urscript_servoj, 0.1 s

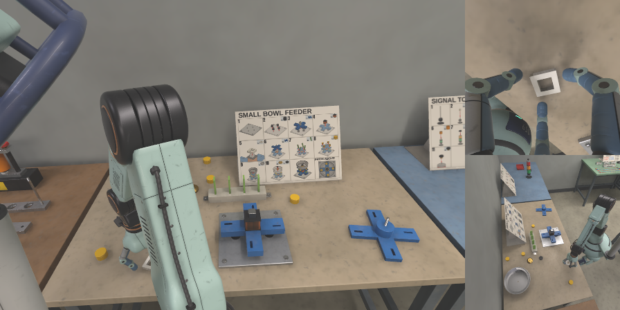R joints -34 8 130 -12 32 107, 273 197 25, 1 1 -100, 44 -90 0, 66, tips 0 -41 147, 36 20 147, -36 20 147. Torso joints 160. Base. Camera -250 -73 718, 84 0 -54, -3 -100 -5
servoj([-0.5914, 0.1480, 2.2769, -0.2013, 0.5528, 1.8686])
rq_move(137)
set_thumb([0.000, -0.041, 0.147])
set_index([0.036, 0.020, 0.147])
set_middle([-0.036, 0.020, 0.147])
set_torso([0.160])
set_base([0.000, 0.000, 0.0000])

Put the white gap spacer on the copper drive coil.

servoj([-0.5860, 0.1761, 2.2848, -0.2069, 0.5146, 1.8690])
rq_move(136)
set_thumb([0.000, -0.041, 0.146])
set_index([0.036, 0.021, 0.147])
